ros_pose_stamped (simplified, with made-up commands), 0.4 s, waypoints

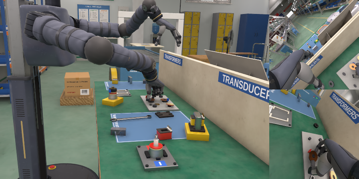R 535 -62 15, 0 0 -100, 43 90 0, 20, tips 16 22 106, 17 69 108, 7 44 71, -10 40 64, -21 39 57. L 617 89 283, 0 0 -100, -100 0 0, 96, tips 15 12 123, 21 -106 124, 4 -106 125, -13 -107 122, -28 -104 102. Base. Camera 464 -1218 358, -1 97 -24, 100 2 2
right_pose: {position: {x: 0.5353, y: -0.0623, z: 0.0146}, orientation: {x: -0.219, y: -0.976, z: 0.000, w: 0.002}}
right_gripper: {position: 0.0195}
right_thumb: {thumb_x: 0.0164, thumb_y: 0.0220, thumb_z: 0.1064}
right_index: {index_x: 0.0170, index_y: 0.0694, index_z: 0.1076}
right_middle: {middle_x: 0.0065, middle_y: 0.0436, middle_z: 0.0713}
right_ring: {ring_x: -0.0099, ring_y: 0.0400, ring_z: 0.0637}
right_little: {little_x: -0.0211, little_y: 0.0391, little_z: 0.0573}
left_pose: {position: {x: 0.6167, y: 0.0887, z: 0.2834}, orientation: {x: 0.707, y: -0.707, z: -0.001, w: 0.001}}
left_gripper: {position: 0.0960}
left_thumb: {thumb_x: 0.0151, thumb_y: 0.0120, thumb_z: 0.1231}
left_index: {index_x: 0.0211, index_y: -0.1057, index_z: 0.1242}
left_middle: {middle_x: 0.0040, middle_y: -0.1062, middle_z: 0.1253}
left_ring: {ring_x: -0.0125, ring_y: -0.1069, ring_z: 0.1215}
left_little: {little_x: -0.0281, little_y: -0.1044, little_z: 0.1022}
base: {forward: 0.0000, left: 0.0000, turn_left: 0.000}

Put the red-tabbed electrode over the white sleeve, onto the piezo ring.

right_pose: {position: {x: 0.5343, y: -0.0978, z: 0.0414}, orientation: {x: -0.244, y: -0.970, z: -0.002, w: 0.007}}
right_gripper: {position: 0.0045}
right_thumb: {thumb_x: 0.0175, thumb_y: 0.0270, thumb_z: 0.1045}
right_index: {index_x: 0.0181, index_y: 0.0643, index_z: 0.1057}
right_middle: {middle_x: 0.0065, middle_y: 0.0437, middle_z: 0.0664}
right_ring: {ring_x: -0.0098, ring_y: 0.0405, ring_z: 0.0589}
right_little: {little_x: -0.0206, little_y: 0.0397, little_z: 0.0545}
left_pose: {position: {x: 0.6165, y: 0.0887, z: 0.2835}, orientation: {x: 0.707, y: -0.707, z: -0.001, w: 0.000}}
base: {forward: -0.0001, left: 0.0000, turn_left: 0.000}
